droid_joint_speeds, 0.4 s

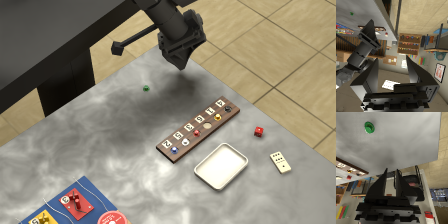R joints 47 35 94 21 90 1, 387 55 35, 34 36 -87, -73 69 0, 24. L joints 18 -59 161 12 87 12, 295 206 169, 86 -33 -39, 26 94 -22, 75. Camera 956 -634 952, -42 47 -78, 76 65 -1

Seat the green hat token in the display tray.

[-0.12, -0.42, 0.51, -0.10, 0.01, 0.01, 0.68, 0.00, 0.00, 0.00, 0.00, 0.00, 0.00, 0.00]
